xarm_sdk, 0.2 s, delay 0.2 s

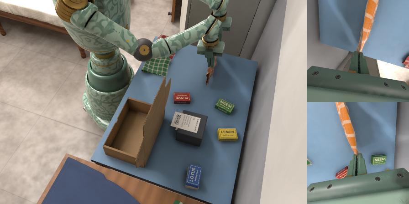R 605 -59 141, 20 -2 -98, 98 -1 20, 2. L 604 117 141, 19 -1 -98, -98 0 -19, 2. Base. Camera 638 -946 1063, -19 53 -83, 94 34 0
right.set_servo_cartesian([604.6, -59.3, 141.1, 168.7, 0.8, 89.4])
right.set_gripper_position(17)
left.set_servo_cartesian([603.9, 116.9, 140.7, -168.8, -0.3, -90.3])
left.set_gripper_position(17)
base.move(0.0, 0.0, 0.0)

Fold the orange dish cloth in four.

right.set_servo_cartesian([604.5, -59.2, 141.2, 168.7, 0.8, 89.5])
right.set_gripper_position(28)
left.set_servo_cartesian([603.9, 116.9, 140.7, -168.7, -0.3, -90.3])
left.set_gripper_position(24)
base.move(-0.1, 0.1, 0.0)
